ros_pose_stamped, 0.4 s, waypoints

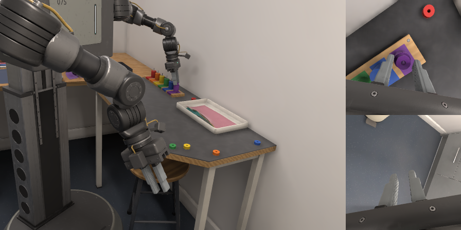R 608 -178 90, 52 5 -85, 84 10 53, 21. L 148 687 75, 26 7 -96, 26 -97 0, 36. Base. Camera 918 -718 563, -44 81 -40, 85 52 10
right_pose: {position: {x: 0.6083, y: -0.1777, z: 0.0905}, orientation: {x: 0.641, y: 0.717, z: 0.202, w: 0.184}}
right_gripper: {position: 0.0208}
left_pose: {position: {x: 0.1477, y: 0.6865, z: 0.0745}, orientation: {x: -0.983, y: -0.128, z: -0.133, w: 0.017}}
left_gripper: {position: 0.0355}
base: {forward: 0.0000, left: 0.0000, turn_left: 0.000}

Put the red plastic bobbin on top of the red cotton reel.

right_pose: {position: {x: 0.6084, y: -0.1777, z: 0.0904}, orientation: {x: 0.641, y: 0.717, z: 0.203, w: 0.184}}
left_pose: {position: {x: 0.1479, y: 0.6865, z: 0.1105}, orientation: {x: -0.983, y: -0.127, z: -0.133, w: 0.017}}
